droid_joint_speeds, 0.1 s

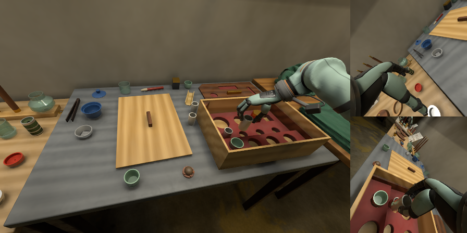R joints 41 87 -7 97 138 -90 -11, 522 -371 147, 0 1 -100, 54 84 1, 25, tips 13 21 104, 18 58 105, 4 58 105. L joints 41 93 -1 118 107 -93 68, 520 358 190, 0 -1 -100, -100 0 0, 81, tips 13 10 103, 18 -89 104, 3 -90 105. Torso joints 120. Base. Head -14 26. Camera 241 -23 466, 70 -22 -68, -24 -97 7

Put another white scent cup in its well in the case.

[0.05, -0.25, -0.09, -0.60, -0.05, -0.19, -0.47, 0.87, 0.000, 0.000, 0.000, 0.000, 0.000, 0.000, 0.000, 0.000, 0.000, -0.02, 0.01, 0.02, 0.00, 0.00, 0.01, 0.00, 0.00, 0.000, 0.000, 0.000, 0.000, 0.000, 0.000, 0.000, 0.000, 0.000, 0.000, 0.000, 0.000, 0.00, 0.00, 0.00]
